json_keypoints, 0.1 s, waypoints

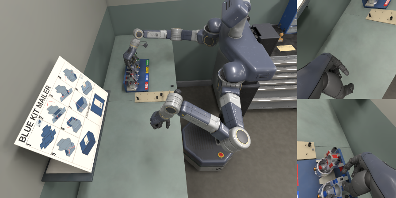R 646 -210 158, 2 4 -100, 69 73 4, 5, tips 8 33 124, 23 63 125, 6 44 74, -10 41 65, -21 40 59. L 419 372 241, -24 11 -96, -88 40 26, 12, tips 15 -27 124, 15 -65 125, 7 -43 74, -10 -40 66, -22 -39 60. Base. Camera 410 880 1074, 8 -64 -77, -100 -2 -9
{"right": {"points": [644.0, -214.9, 278.0, 637.5, -219.1, 157.6, 654.9, -200.7, 158.7], "thumb": [8.4, 33.1, 123.6], "index": [22.8, 63.2, 124.9], "middle": [6.5, 43.8, 73.9], "ring": [-9.7, 41.1, 65.2], "little": [-21.5, 39.6, 58.9]}, "left": {"points": [448.0, 359.2, 357.1, 405.1, 378.5, 245.6, 433.2, 365.6, 237.1], "thumb": [14.9, -27.3, 124.0], "index": [15.5, -65.5, 125.1], "middle": [6.6, -43.2, 73.9], "ring": [-9.7, -40.2, 65.8], "little": [-21.5, -38.9, 59.6]}, "base": [0.0, 0.0, 0.000]}

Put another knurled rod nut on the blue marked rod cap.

{"right": {"points": [644.3, -215.0, 278.6, 639.5, -217.4, 158.3, 653.3, -202.9, 159.2], "thumb": [9.5, 45.0, 122.8], "index": [22.6, 51.1, 123.0], "middle": [6.5, 43.8, 73.0], "ring": [-9.7, 41.0, 64.7], "little": [-21.3, 39.6, 59.0]}, "left": {"points": [447.5, 359.1, 357.0, 404.7, 379.3, 245.5, 433.2, 366.0, 236.9], "thumb": [14.7, -27.2, 124.0], "index": [14.5, -65.6, 124.8], "middle": [6.5, -43.2, 73.9], "ring": [-9.8, -40.3, 65.9], "little": [-21.3, -38.8, 59.6]}}
